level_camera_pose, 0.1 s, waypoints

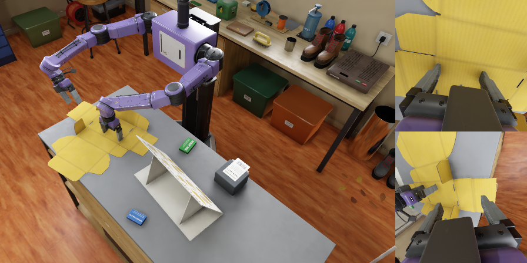R -594 1127 1177, 40 88 -25, -76 47 45, 92. L -380 1230 1043, 0 100 -1, -86 0 52, 94. Base. Camera 2065, 4 75 66, 100 -6 0
R352782544540588475424547545092 L405807511500600499414500552094 B500500500

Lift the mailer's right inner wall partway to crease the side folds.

R348792555540588474424547544092 L405811511500600500415500552094
